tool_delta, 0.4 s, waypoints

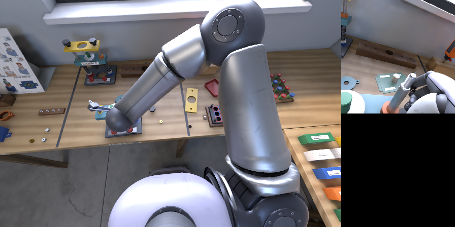R -169 469 269, -39 91 18, 41 0 91, 32, tips 12 9 104, 13 70 105, 5 36 62, -8 34 55. Base. Head -6 63. Camera 614, 0 89 45, 100 0 0

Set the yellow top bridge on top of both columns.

R500500448500500500490t501504500i500495501m500501501r500500501 B500500500 E500499
